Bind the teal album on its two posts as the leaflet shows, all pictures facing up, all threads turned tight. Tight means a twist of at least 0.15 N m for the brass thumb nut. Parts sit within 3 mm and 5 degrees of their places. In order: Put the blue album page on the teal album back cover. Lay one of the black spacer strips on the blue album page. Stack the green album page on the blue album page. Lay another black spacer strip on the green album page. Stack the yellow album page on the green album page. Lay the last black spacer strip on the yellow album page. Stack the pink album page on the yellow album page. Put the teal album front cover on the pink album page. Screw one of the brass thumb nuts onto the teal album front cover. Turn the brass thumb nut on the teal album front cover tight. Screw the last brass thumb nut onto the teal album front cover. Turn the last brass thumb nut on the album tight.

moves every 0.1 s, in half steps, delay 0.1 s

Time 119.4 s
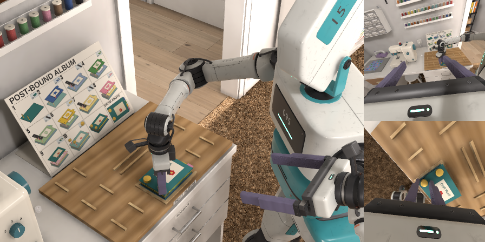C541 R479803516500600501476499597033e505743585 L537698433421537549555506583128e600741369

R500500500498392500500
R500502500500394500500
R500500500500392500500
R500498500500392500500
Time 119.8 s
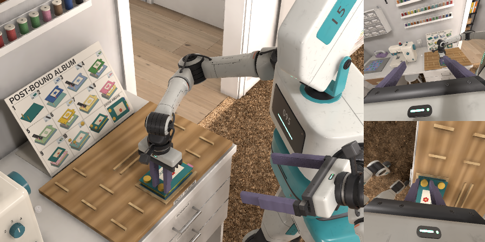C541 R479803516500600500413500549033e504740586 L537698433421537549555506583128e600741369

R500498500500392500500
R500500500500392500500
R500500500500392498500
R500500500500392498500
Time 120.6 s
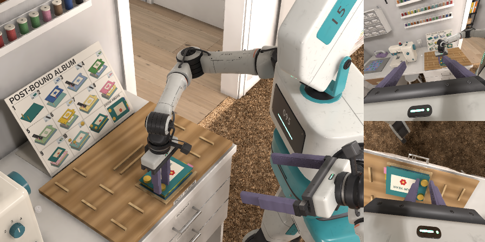C541 R480803516500600500456500410033e503734587 L537698433421537549555506583128e600741369

R500500500500392500500
R500500500500392500500
R500500500500392500500
R500500500500392500500
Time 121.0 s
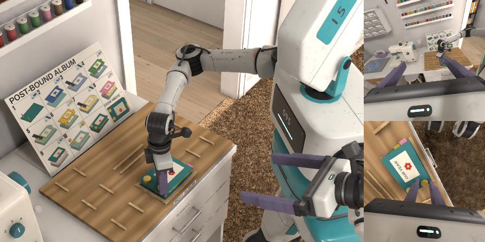C541 R479803516500600500536500407033e502732587 L537698433421537549555506583128e600741369

R500500500500398500479
R500498500500430500500
R500500500502464500500
hold
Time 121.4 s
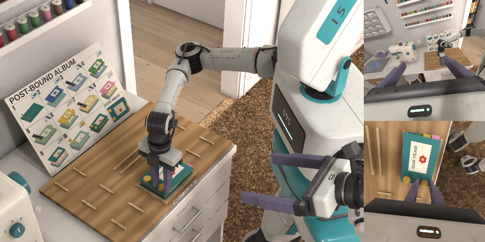C541 R480802516500600500584500445032e502730588 L537698433421537549555506583128e600741369

R500500500500498500500
hold
R500500500500500500500
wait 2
R500500500500544500500
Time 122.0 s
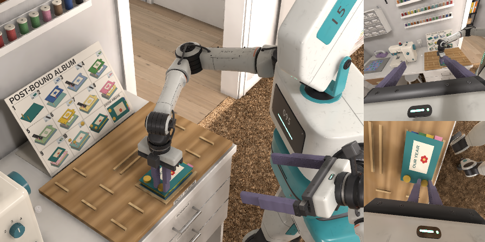C541 R480802516500600500586500448023e502730587 L537698433421537549555506583128e600741369

R500500500500590500500
R500500500500606500500
R500500500500608500500
R500500500500608500500
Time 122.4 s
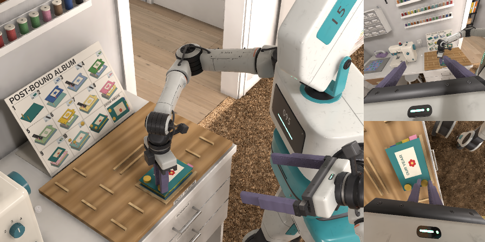C541 R480802516500600500538500408023e502731587 L537698433421537549555506583128e600741369

R500500500500608500500
R500500500500608500500
R500500500500608500500
R500500500500608500500
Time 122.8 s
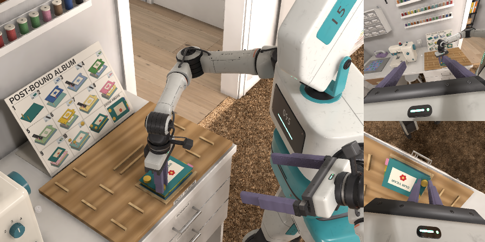C541 R480803516500600500459500409023e503734587 L537698433421537549555506583128e600741369

R500500500500608500500
R500500500500608500500
R500500500500608500500
R500500500500608500500
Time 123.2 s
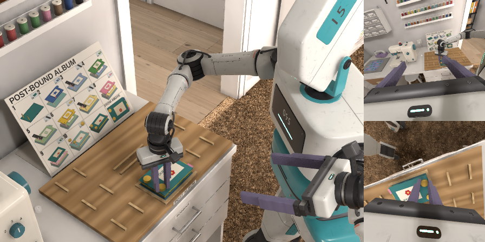C541 R480803516500600500405500468023e503736587 L537698433421537549555506583128e600741369

R500500500500606500500
R500500500500606500500
R500500500500608500500
R500500500500608500500e500504496
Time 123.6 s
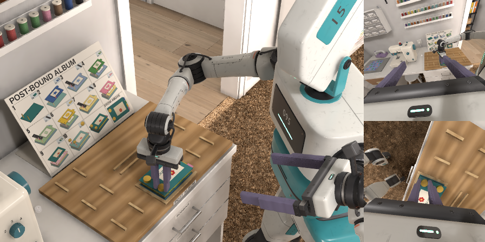C541 R479803516500600500412500547023e504739587 L537698433421537549555506583128e600741369

R500500500500608500500
R500500500500608500500
R500500500500608500500
R500500500500608500500
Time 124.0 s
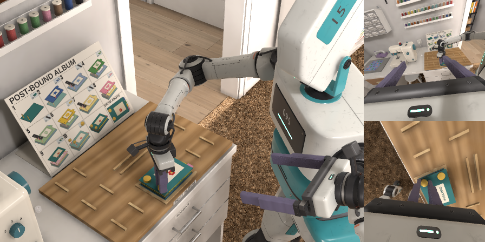C541 R479803516500600500474500596023e505741586 L537698433421537549555506583128e600741369

R500500500500608500500
R500500500500608500500
R500500500500606500500
R500500500500606500500
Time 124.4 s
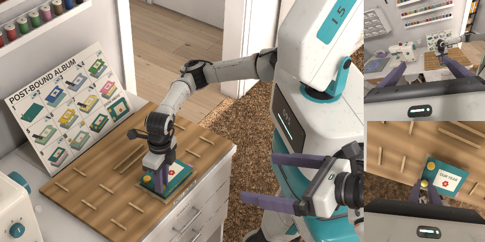C541 R479803516500600500552500585023e506745585 L537698433421537549555506583128e600741369

R500500500500608500500
R500500498500608500500
R500500498500602500510
R500500500500570500500
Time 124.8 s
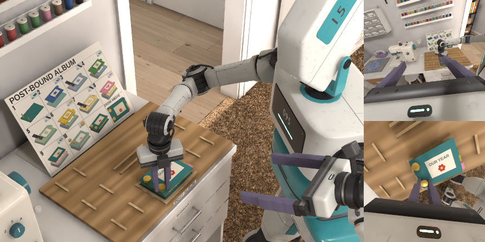C541 R479803516500600500598500521023e507749584 L537698433421537549555506583128e600741369

R500500500500536500500
hold
hold
R500500498500500500500
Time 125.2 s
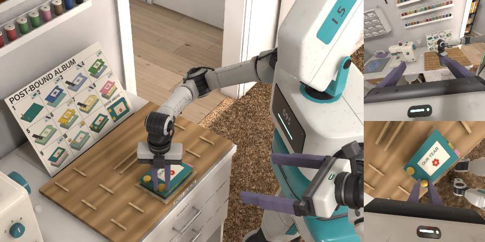C541 R480803516500600500600500496024e508751583 L537698433421537549555506583128e600741369

hold
hold
hold
R500500502500454500500
R500500502500408500500
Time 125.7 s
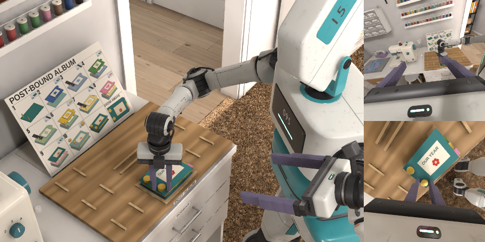C541 R480803515500600500600500496033e508751583 L537698433421537549555506583128e600741369

R500500500500394500500
R500500500500394500500
R500500500500392500500
R500500500500392500500
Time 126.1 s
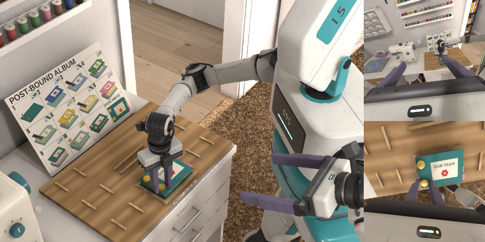C541 R480803516500600500576500564033e507747585 L537698433421537549555506583128e600741369

R500500500500392500500
R500500500500392500500
R500500500500392498500
R500500500500392498500
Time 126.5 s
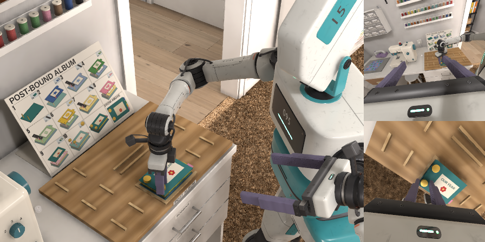C541 R480803516500600500505500600033e505743586 L537698433421537549555506583128e600741369

R500498500500392500500
R500500500498392500500
R498500500498392500500
R500500500500392500500
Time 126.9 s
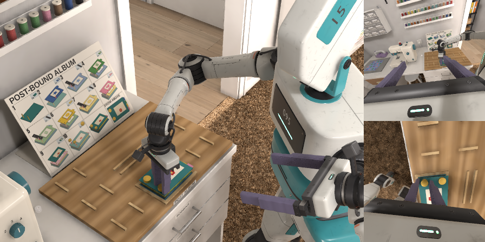C541 R480803516500600500430500572033e504740586 L537698433421537549555506583128e600741369

R500500500500392500500
R500500500500394500500
R500500500500394500500
R500500500500392500500
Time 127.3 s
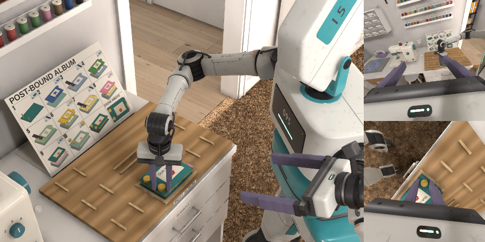C541 R479803516500600500400500499033e503737587 L537698433421537549555506583128e600741369

R500500500500392498500
R500500500500392498500
R500498500500392500500
R502500500500392500500
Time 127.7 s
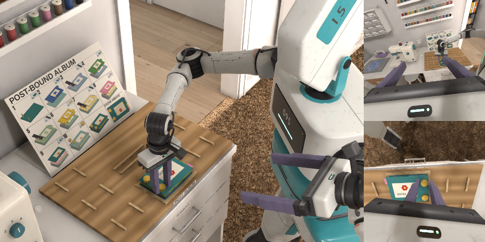C541 R479803515500600500433500426033e503734587 L537698433421537549555506583128e600741369

R500500500500392500500
R498500500500392500500
R500500500500392500500
R500500500500392500500
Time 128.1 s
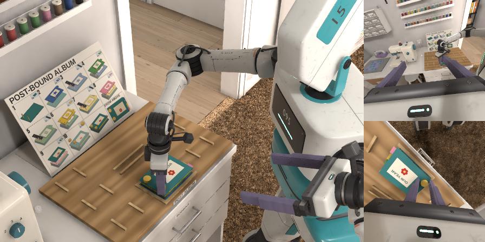C541 R479803515500600500508500400033e502732587 L537698433421537549555506583128e600741369

R500500500500392500500
R500500500500400500479
R500500500500430500500
R500500500500464500500
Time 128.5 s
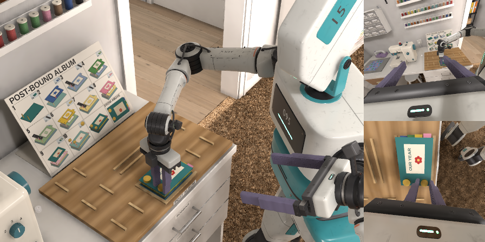C541 R480803515500600500577500436033e502730587 L537698433421537549555506583128e600741369

hold
R500500500500498500500
hold
hold
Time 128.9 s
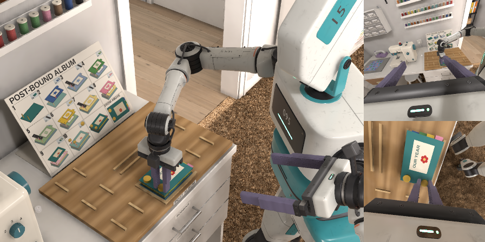C541 R480803516500600500586500449024e502730587 L537698433421537549555506583128e600741369

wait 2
R500500500500544500500
R500500500500590500500
R500500500500606500500
R500500500500608500500
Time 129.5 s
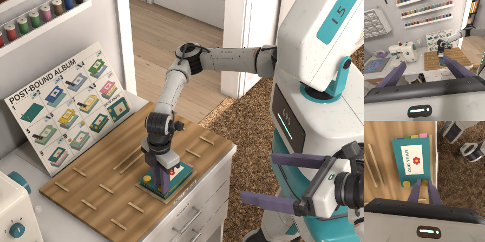C541 R480803516500600500557500418024e502730587 L537698433421537549555506583128e600741369

R500500500500608500500
R500500500500608500500
R500500500500608500500
R500500500500608500500
